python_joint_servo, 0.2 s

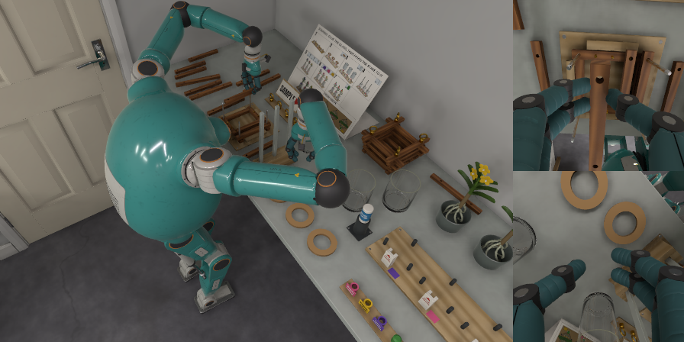R joints 100 83 -70 127 109 -91 -68, 351 -235 204, -1 -1 -100, -70 71 0, 25, tips 0 -22 146, 12 21 147, -12 20 146. L joints 96 68 -73 113 -79 89 -24, 421 188 160, 0 0 -100, 0 -100 0, 12, tips 0 15 145, 12 -14 146, -12 -14 146. Torso joints 475. Base. Camera -240 -866 1178, 34 53 -78, 84 -54 1
right.servo_j([1.740, 1.446, -1.225, 2.215, 1.903, -1.585, -1.181])
right.gripper.move(0.025)
right.move_thumb(0.000, -0.022, 0.146)
right.move_index(0.012, 0.021, 0.147)
right.move_middle(-0.012, 0.020, 0.146)
left.servo_j([1.677, 1.186, -1.271, 1.973, -1.387, 1.551, -0.421])
left.gripper.move(0.012)
left.move_thumb(0.000, 0.015, 0.145)
left.move_index(0.012, -0.014, 0.146)
left.move_middle(-0.012, -0.014, 0.146)
torso.move(0.475)
base.move(0.000, 0.000, 0.000)

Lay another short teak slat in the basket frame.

right.servo_j([1.739, 1.447, -1.225, 2.214, 1.902, -1.584, -1.184])
right.move_thumb(0.000, -0.021, 0.146)
right.move_middle(-0.012, 0.021, 0.146)
left.servo_j([1.676, 1.171, -1.274, 1.973, -1.394, 1.547, -0.407])
left.gripper.move(0.000)
left.move_thumb(0.000, -0.008, 0.134)
left.move_index(0.012, 0.007, 0.136)
left.move_middle(-0.012, 0.007, 0.136)
